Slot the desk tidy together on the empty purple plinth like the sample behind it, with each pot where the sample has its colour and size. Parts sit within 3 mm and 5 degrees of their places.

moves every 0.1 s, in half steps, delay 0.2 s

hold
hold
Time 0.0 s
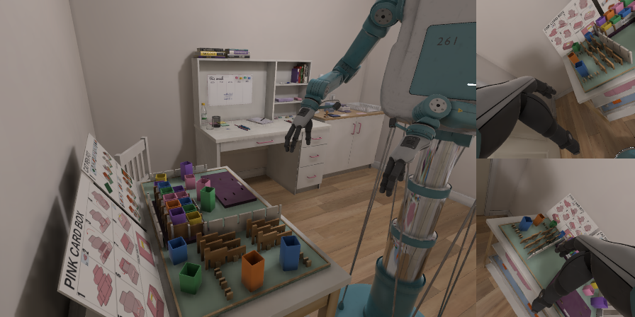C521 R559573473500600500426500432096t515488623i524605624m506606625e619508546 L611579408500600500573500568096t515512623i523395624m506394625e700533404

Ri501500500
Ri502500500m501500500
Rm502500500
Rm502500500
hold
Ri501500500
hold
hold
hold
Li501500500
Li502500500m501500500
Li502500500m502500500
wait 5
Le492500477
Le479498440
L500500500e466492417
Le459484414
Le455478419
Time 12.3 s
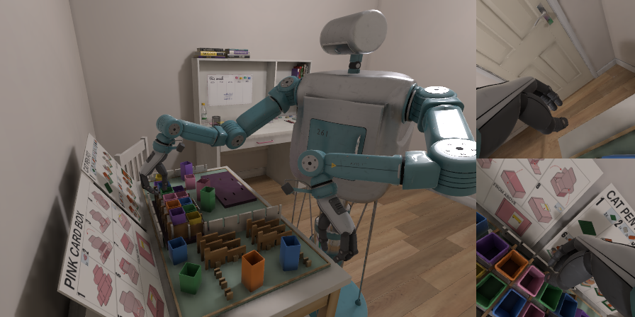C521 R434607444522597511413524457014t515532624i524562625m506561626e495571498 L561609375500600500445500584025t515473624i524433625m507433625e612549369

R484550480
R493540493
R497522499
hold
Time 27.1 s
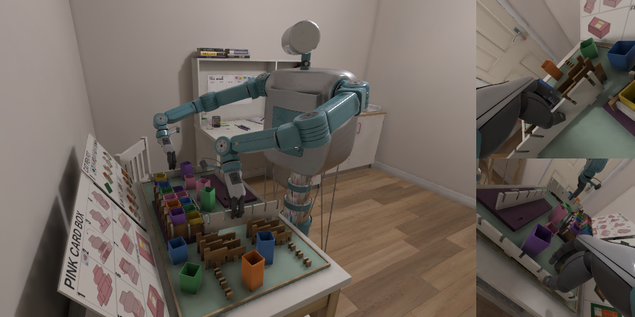C521 R421621532500600500544500410025t515527624i523567626m507566625e463553589 L500615426500600500460500592001t515463624i523446625m506447626e556545430

L463458614501558494500e462454533
L462476622501562494500e461470538
L463490624499562496500e457484548
L461492625501564497500e458490552
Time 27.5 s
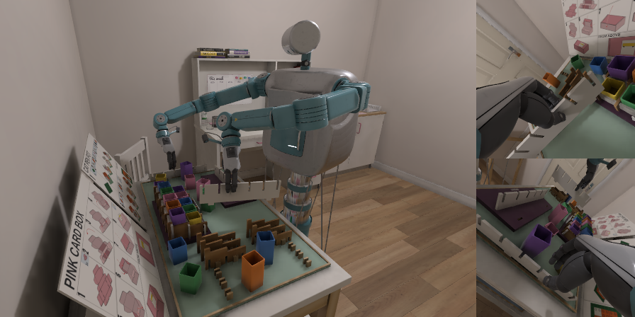C521 R421621532500600500544500410025t515527624i523567626m507566625e463553589 L495599441501600500485500599001t515463624i523446625m506447626e552534432

L461494625501564497500e462492552
L461498625501564497500e463516556
L461504625499564496500e470548556
L461508625501562497500e477568559
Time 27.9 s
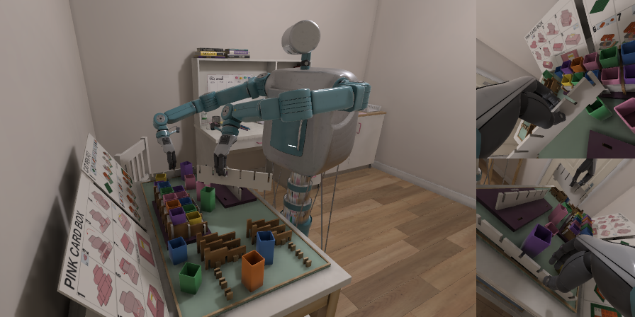C521 R421621532500600500544500410025t515527624i523567626m507566625e463553589 L487597467504600499531500595001t515463624i523446625m506447626e543531442

L463518624499562498500e482576563
L463530621497562499500e485570568
L466552607499554498500e495574568
L471568587500544500500e506578563
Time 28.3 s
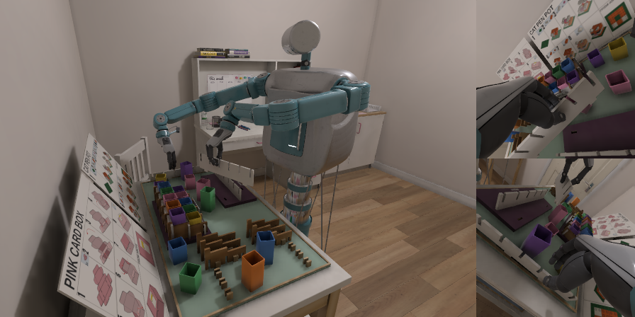C521 R421621532500600500544500410025t515527624i523567626m507566625e463553589 L479599493505600495570500571001t515463624i523446625m506447626e538543455

L484570552500526500500e516572545
L495560518e518556524
L498538501501502502500e513534508
hold
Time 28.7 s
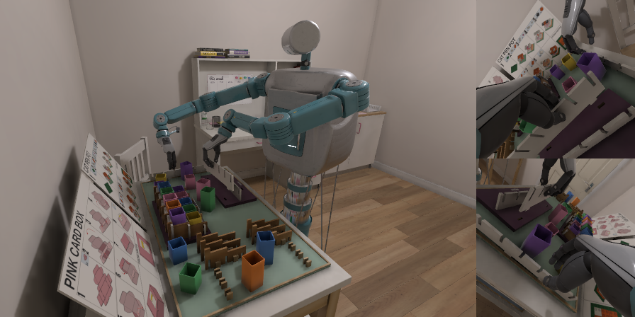C521 R421621532500600500544500410025t515527624i523567626m507567625e463553589 L473611512505600492589499546001t515463624i523446625m506447626e538558468

L502502499t500487495
hold
hold
hold
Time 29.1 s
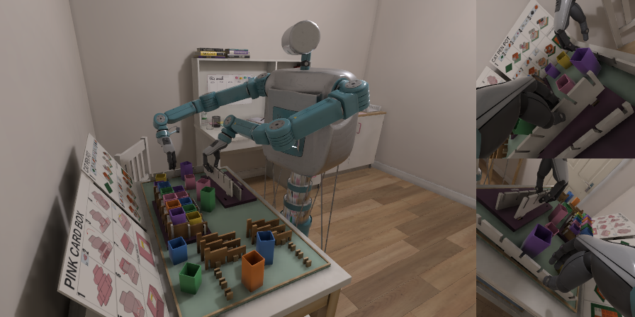C521 R421621532500600500544500410025t515527624i523567626m507566625e463553590 L473616512504600493589500545001t515463624i523446625m506447626e540562469

L499512498498506504500e509516496
L499522498498512508500e517530493
L499518498e516524494
L499508498
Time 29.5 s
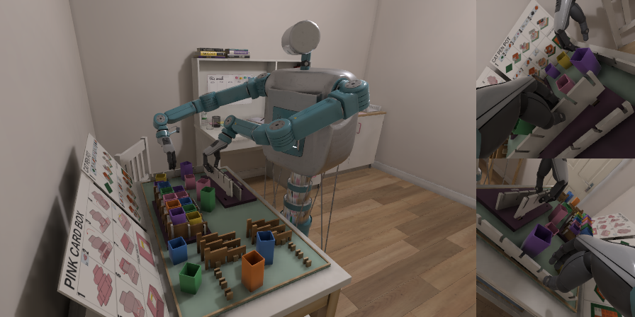C521 R421622532500600500544500410025t515527624i523567626m507566625e463553590 L473617512503600492590501544001t515463624i523446625m506447626e540563469

L500508500
L500512500
L500514500
L500514500
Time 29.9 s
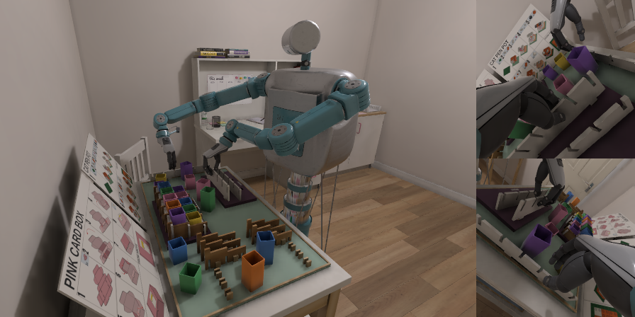C521 R421621532500600500544500410025t515527624i523567626m507566625e463553589 L473620512500600492592503540001t515463624i523446625m506447626e542567469

hold
hold
hold
R499522498t500505500i500495500m500496500 L500502500t500493498i500503499m500504498
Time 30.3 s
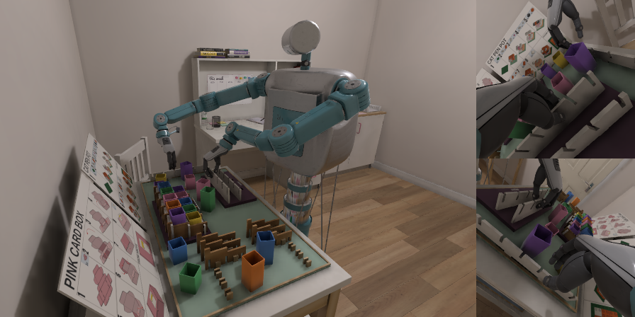C521 R421622532500600500544500410025t515527624i523567626m507566625e463553589 L473622512500600492591503540001t515463624i523446625m506447626e543568469

R501542497 Lt499500500i500501500m500501500
R502546496500498500500t500505500i500494500m500496500 L500504500t500501500i500499500m500499500
R501534497t500505500i500494500m500496500 L500500500t500501500i500498500m500498500
R500520500t500504500i500494500m500496500 L500488500t500501500i500497500m500497500
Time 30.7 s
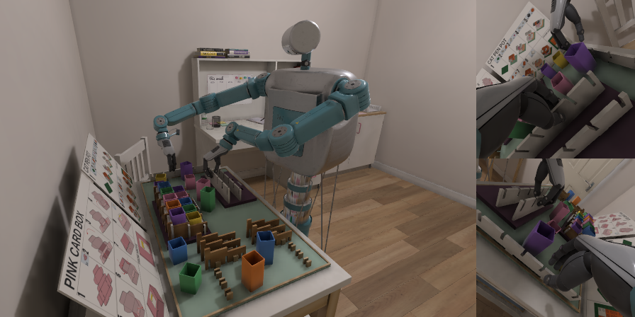C521 R421626532500600500544500410018t515530625i523564626m507564625e464555587 L473622512500600492591503540002t515464624i524446626m506447626e543568469

Rt500505500i500494500m500496500 L500468500t500502500i500497500m500497500
Rt500505500i500494500m500495500 L500444500t500508500i500491500m500490500
Rt500505500i500494500 L506428491500506500500t500508500i500490500m500489500
Rt500500499i500499499m500495500 L525438454502524499500t500505500m500492499e514474416
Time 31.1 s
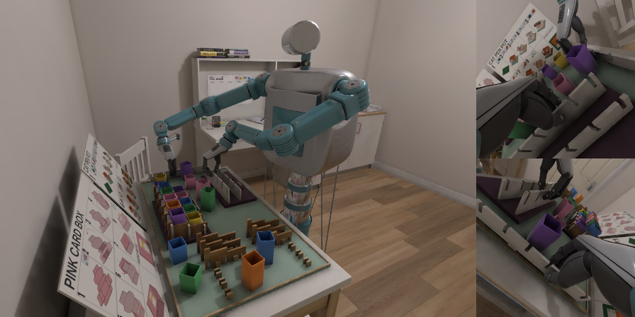C521 R421631532500600500545500411007t516535625i524557626m507559625e464558584 L473620512500600492591503540007t515466625i524443625m506444626e543567469

Rt500500499m500495500 L546464411502544499500e547478362
Rt500503499i500497499m499500500 L560484388502556499500e580480343
R501496497t500510498i499494499m500500499 L565494384503558498500e600478351
R500480500t501514496i498491498m500497498 L565500384503560498500e611470368
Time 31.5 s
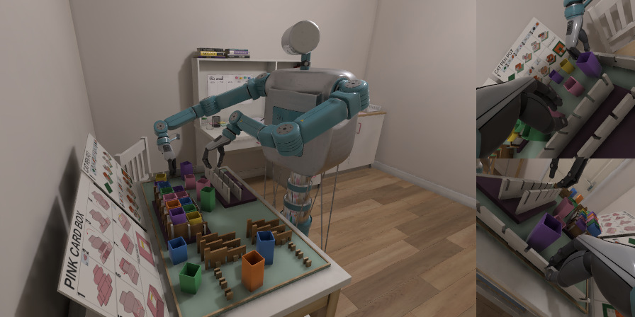C521 R421631532500600500545500411004t515535625i524554626m507554626e464558584 L477608503498600493597503525024t515473625i524434625m506434625e546562453

R498456501t501516495i497490497m500494497 L565504384503560498500e617460388
R500424500i497489496 L565506384502560496500
R503402501e488450544 L565508384504560495500
R515398497499494498500e488448539 L561508389504556495500
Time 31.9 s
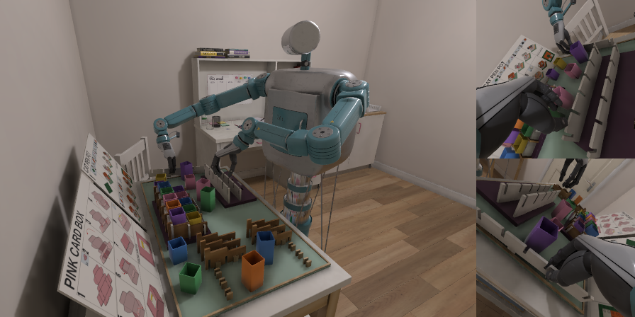C521 R421626532500600500545500411001t516538625i524554627m507554625e464555586 L491607479497600495598502482025t515473625i524433626m506434625e568556425

R528406491501486497500 L556508393503552498500
R553436482501470497500 L554510394502550499500
R581470474501456497500 L554510394501552497500
R603492467502446496500 L555514398502554496500e528502495
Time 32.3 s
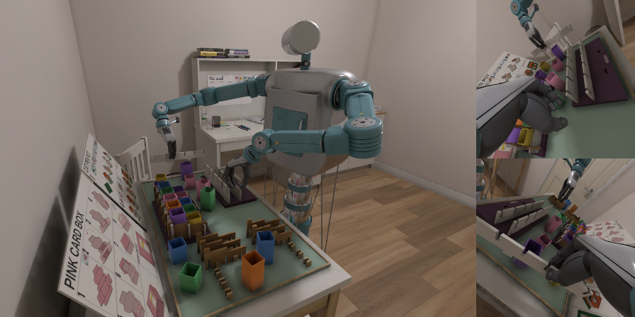C521 R424606531500600500549500413001t515537625i524552626m507554625e462545595 L503609456498600498583500445025t515473625i524433626m506434625e587546413

R611500464502440496500 L552518402502554496500e514506500
R614504462502438496500 L545524419502544499500e501510502
R614508462503438498500 L529528447500530500500
R614508462503438498500 L515522473499516498500
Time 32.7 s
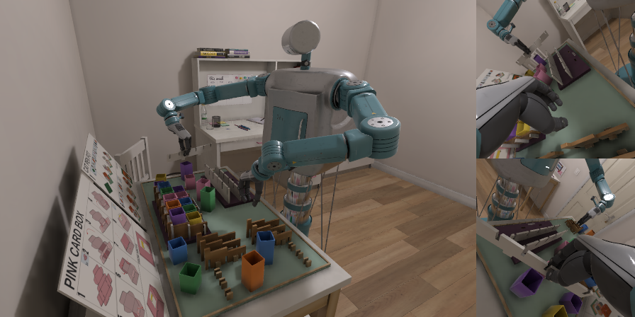C521 R444602525501600502577500437001t515537625i524552626m507554625e462545594 L515611434500600500557500418025t515473625i524433626m506434625e595546411

R615510464503440498500t503514495 L506512491
R615514464503440498500e501512434
R617516462503440498500e505512422
R615522464504438499500e513518412
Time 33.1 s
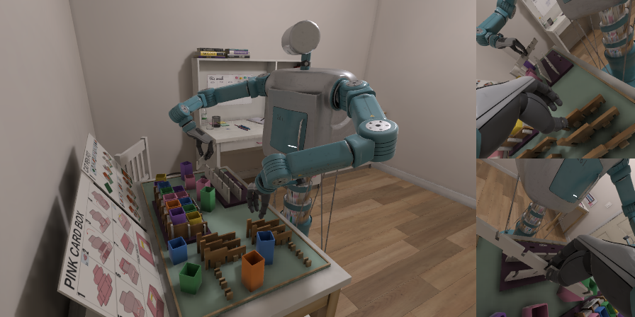C521 R468604517501600504597501477001t515537625i524552626m507554625e461548584 L519616427500600501545501411025t515473625i524433626m506434625e594548412

R615532464504438499500e522524403
R606546468503444501500
R591560470503454501500
R562566480503468501500
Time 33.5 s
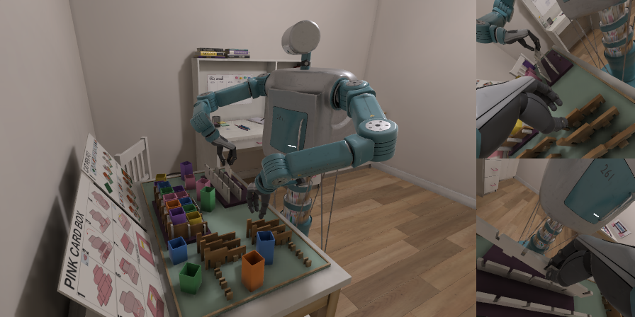C521 R492609509498600507598500521001t515537625i524552626m507554625e464551566 L519616427500600500545500411025t515473625i524433626m506434625e594548412

R529558490500484500500
R508540497
R501518502
hold
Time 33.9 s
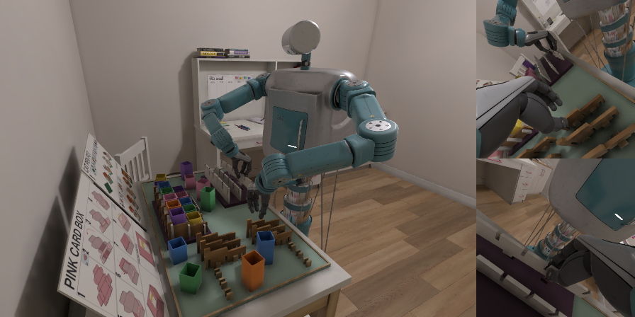C521 R506621505496600508589500545001t515537625i524552626m507554625e471559553 L519616427500600500545500411025t515473625i524433626m506434625e594548412

R498500501
hold
hold
R500504500501506497500
R502508499501510497500
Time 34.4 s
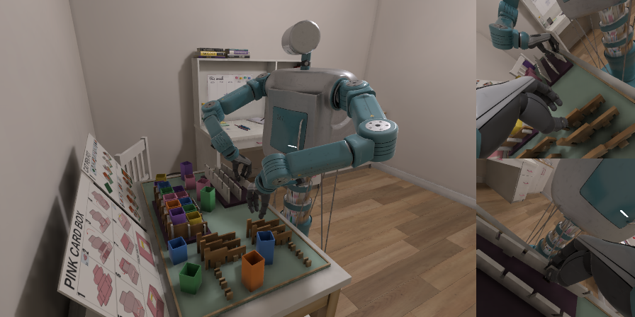C521 R506624505496600508589500545001t515537625i524552626m507554625e471560553 L519616427500600500545500411025t515473625i524433626m506434625e594548412

R502510499502512496500
R500510500502512496500
R500508500501508497500
R500504500t504514495i498490496
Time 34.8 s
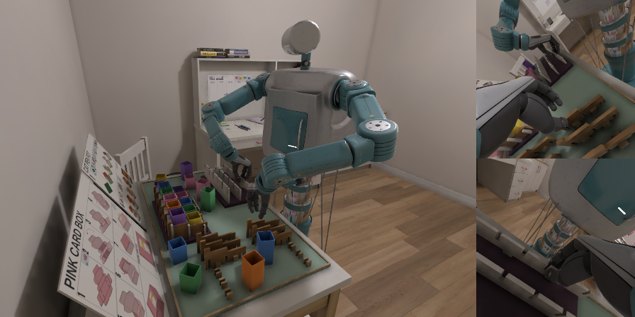C521 R506625505498600508592498540001t515537625i524552626m507554625e471561554 L519616427500600500545500411025t515473625i524433626m506434625e594548412

R500506500
R500512500
R500514500
R500514500
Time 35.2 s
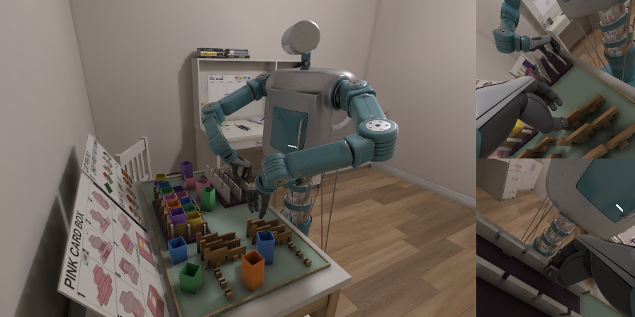C521 R506627505500600509593497536001t515537625i525552626m507554625e471562555 L519616427500600500545500411025t515473625i524433626m506434625e594548412

R499510503
hold
hold
R498492501
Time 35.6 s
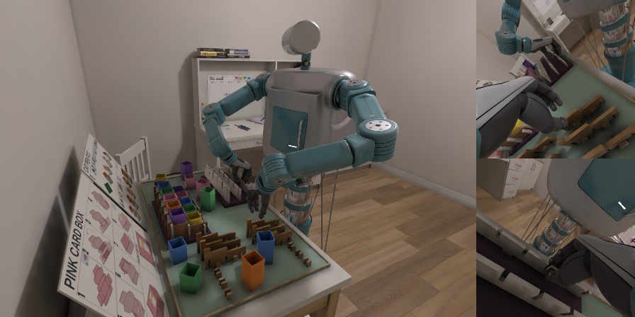C521 R506628505500600509593497536001t515537624i525552626m507554625e472563555 L519616427500600500545500411025t515473625i524433626m506434625e594548412

R498476501e491484501
R500464500e488478501
R500464500
R501476502
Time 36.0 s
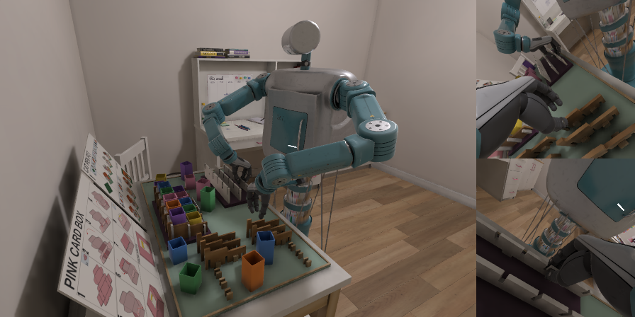C521 R506626505500600509593497536001t516537625i525552626m507554625e471562555 L519616427500600500545500411025t515473625i524433626m506434625e594548412

hold
hold
hold
R500520500500502500500
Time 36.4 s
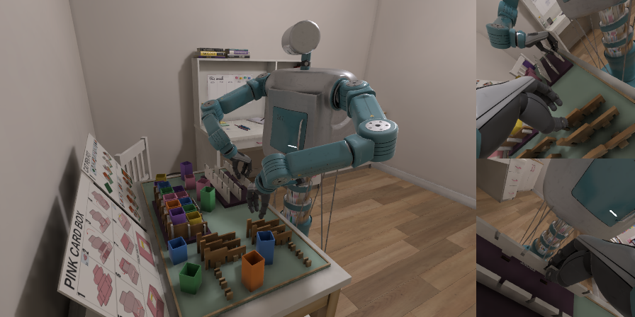C521 R506621505500600509593497536001t516537625i525552626m507554625e470559555 L519616427500600500545500411025t515473625i524433626m506434625e594548412

R500536500497504499500
R500534500
R500522500
R500516500
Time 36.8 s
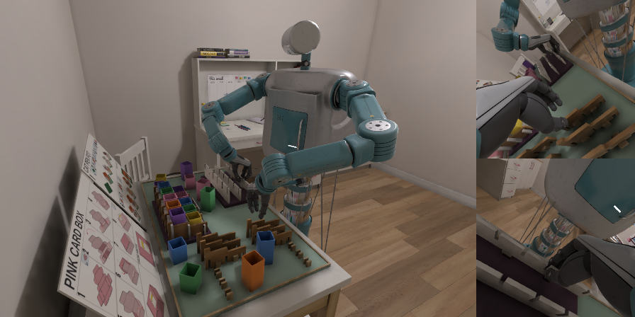C521 R506626505500600508594497535001t516537625i525552626m507554625e471561556 L519616427500600500545500411025t515473625i524433626m506434625e594548412

R500514500t504514496i496490496m499495498
R500510500
hold
hold
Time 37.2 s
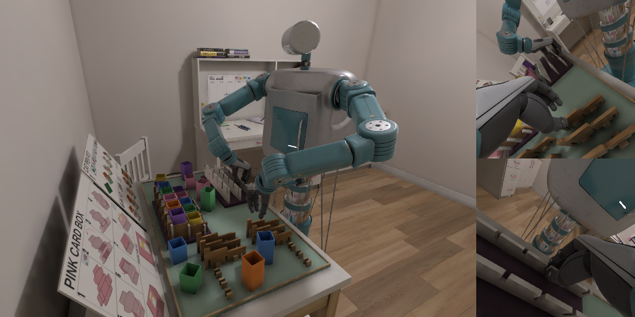C521 R506629505500600507594497535001t516537625i524552626m507554625e472563556 L519616427500600500545500411025t515473625i524433626m506434625e594548412

R500502500t503511497i499492497m500497498 L499526498t500496500i500503500m500502500
Rt501504499i500497499m500499499 L497550499t500493500i500505500m500504500
R500504500t500499500i500501500m500501500 L498554501i500505500m500504500
R500500500t500499500m500501500 L500540500t500495500i500506500m500504500
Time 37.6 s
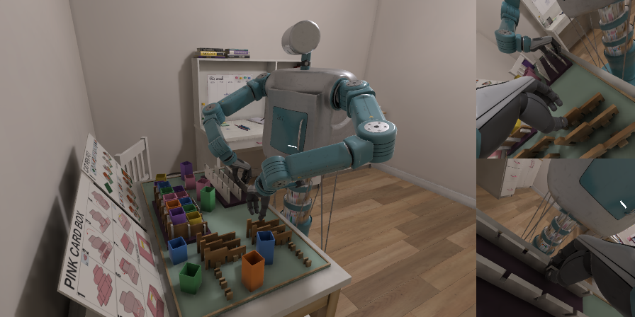C521 R506629505500600507594497535001t515537625i523552626m506555625e472563556 L519619427500600500545500411021t515471625i524435626m506435625e594549412

R500488500t500498500i500502500m500502500 L500522500t500495500i500506500m500504500
R500468500t500498500i500502500m500503500 Lt500495500i500506500m500504500
R500442500t500495499i499508500m500506500 Lt500495500i500506500m500505500
R498422497500502500500t500491499i499513499m500510500e480462506 Lt500495500i500506500m500505500
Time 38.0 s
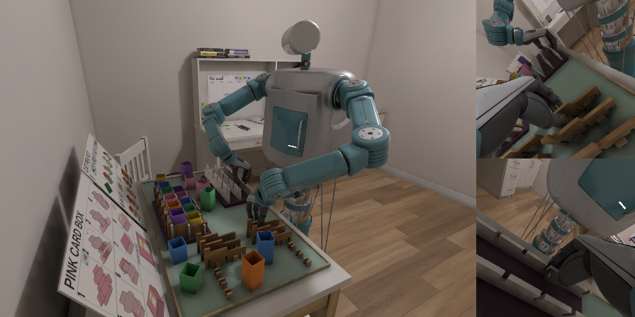C521 R506628505500600507594497535006t515534625i523554626m506557625e472563556 L519626427500600500545500411008t515464625i524442626m506440625e592554414

R483420485500518500500t500487499i500513500m500514500e478458507 Lt500500499i500501499m500505500
R463430470499534498500t500484500i501517500m500517501e482464512 Lt500498499i499502499m501500500
R448452458499550498500t500483500i501518500m500517500e486476514 Lt501491497i499506498m500501499
R441472451498558501500t500487500i501515499m500513500 L500498500t501485496i499508498m500503498
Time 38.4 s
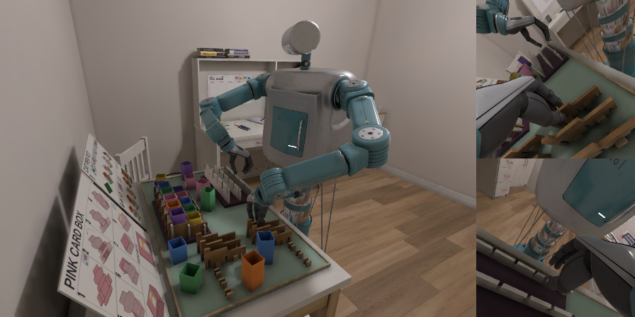C521 R504612503500600507596498526030t515524624i523568626m507570625e468556557 L519626427500600500545500411003t515463625i524445626m506445626e592554414

R437486449498562501500 L500482500t502483495i498510497m499506497
R435490447498562501500 L500462500
R435490447497562502500i500501500 L498438504
R435490447497562502500 L493426514i497510496e509462489
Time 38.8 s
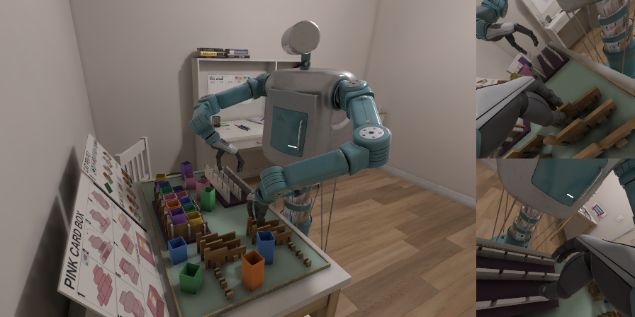C521 R491607493503600505599497485061t515509624i524585625m507585625e466553560 L519624427500600500545500411001t515461625i525445627m506444625e592553414

R435492447497562502500 L480432549e494464492
R435494447498562504500 L466446586e477476498
R437494449499562503500 L456460607e460488505
R438492447499562503500 L453468613e447492511
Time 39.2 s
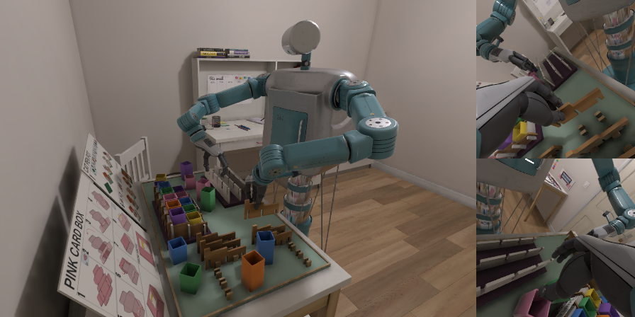C521 R478605481504600502582498443062t515508624i524586625m507585625e465552561 L516610434500600500545500411001t514461625i524446626m506444625e593547412

R437494446498562504500 L452476614e439494517
R437494446498562504500 L453478613e434494523
R437494446498562504500 L455484609e433494526
R437492446499562503500 L459490597e437496528
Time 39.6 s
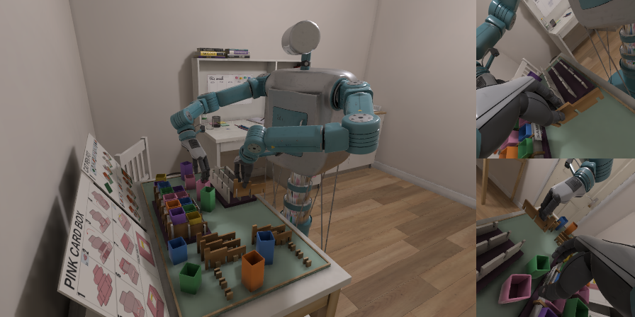C521 R464604470503600501549499413062t515508624i524585625m507585625e465549559 L506604457500600500545500411001t514461625i524446626m506444625e583544414

R437496446499562503500 L472504569
R437492446501560504500 L483514540
R444494449501558504500e520476448 L494514516
R446494452501554504500e525476444
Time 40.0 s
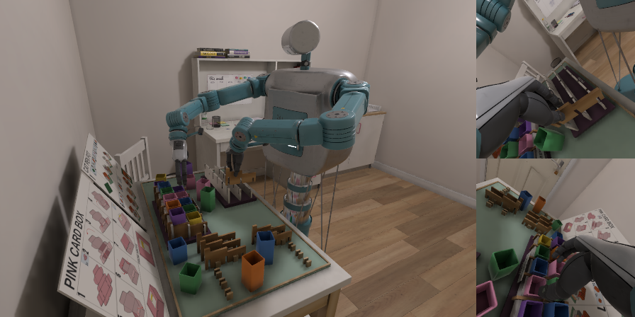C521 R451602459502600500505500400062t515508624i524585625m507585625e467546552 L499603475501600500545500411001t514461625i524446626m506444625e570544419

R458496463499542503500
R472498476499528503500
R487498487499514503500 L500498500
R497500495
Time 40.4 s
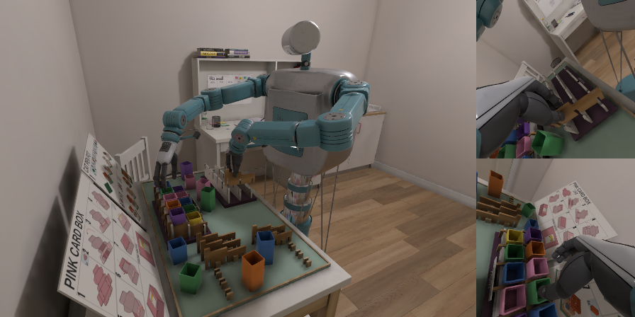C521 R441601450501600500471500404062t515508624i524585625m507585625e471542541 L498604476500600500545500411001t514461625i524446626m506444625e568545420

hold
hold
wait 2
L504488492
L512482482
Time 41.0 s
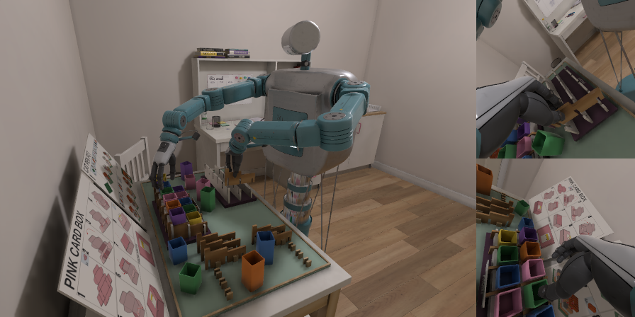C521 R440601449500600500467500405062t515508624i524585625m507585625e473542538 L498604476500600500545500411001t514461625i524446626m506444625e569545420

L527508461502500499500
L540548444503500498500
L538580446
L528590459503500498500e529538500
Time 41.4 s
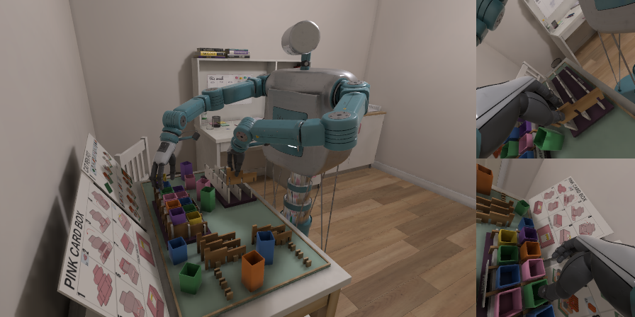C521 R440601449500600500467500405062t515508624i524585625m507585625e473542539 L501603472500600500545500411001t514461625i524446626m506444625e572545418

L515578480
L504556492
L500530500
hold
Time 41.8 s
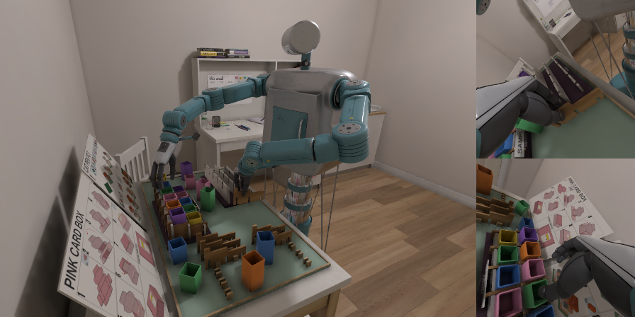C521 R439601449500600500467500405062t515508624i524585625m507585625e473542538 L507620464502600503545502411001t514461625i524446626m506444625e579553418

hold
hold
hold
L498502501497500499500
L498506501
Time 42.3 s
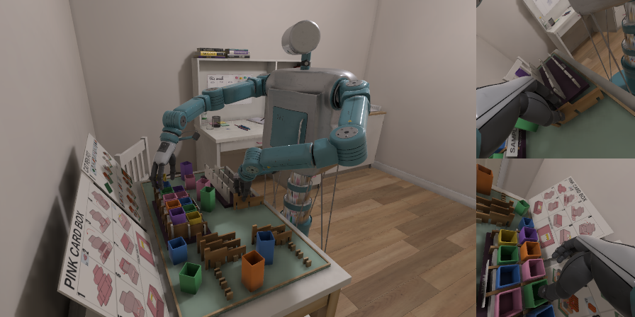C521 R440601449500600500467500405062t515508624i524585625m507585625e473542538 L507624464502600503545502411001t514461625i524446626m506444625e579555418

L500512500
L502516499
L500512500
hold
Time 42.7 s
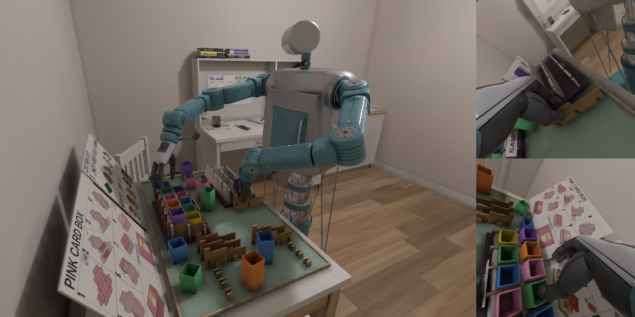C521 R440601449500600500467500405062t515508624i524585625m507585625e473542538 L507625464502600502545501411001t514461625i524446626m506444625e578555419

hold
hold
R489496509 L500502500t502492498i499504499m500503499
R477488523 L500504500t501500500i500501500m500501500
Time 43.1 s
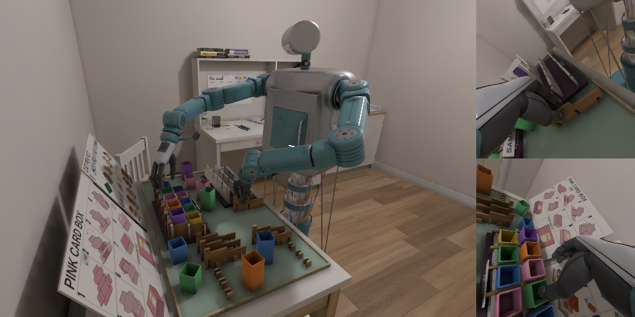C521 R440601449500600500467500405062t515508624i524585625m507585625e473542538 L507626464502600502545500411001t514461625i524446626m506444625e578556419

R459480542 Lt500501500i500499500m500499500
R446474556 L500502500t500501500i500498500m500498500
R435468568502500499500 L500488500t500501500i500497500m500497500
R429464574 L500472500t500502500i500497500m500497500
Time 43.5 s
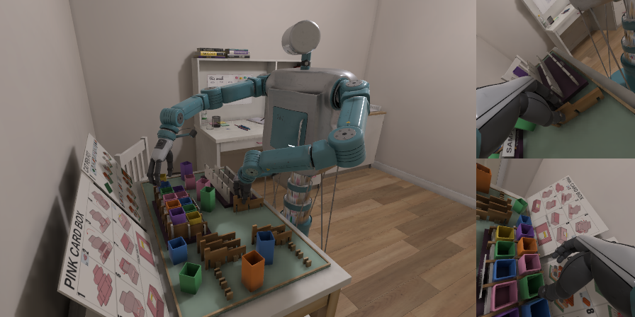C521 R435599454500600500467499405062t515508624i524585625m507585625e470541542 L507626464502600502545501411004t514463625i525445626m506443626e578556419

R430466571 L500448500t500508499i499492499m500492500
R437470564 L506434494t500510499i499490499m500490500
R453478548 L529434471501494502500t501508499m500493500e543458471
R471484532 L559444444500486500500i500496500m500498500
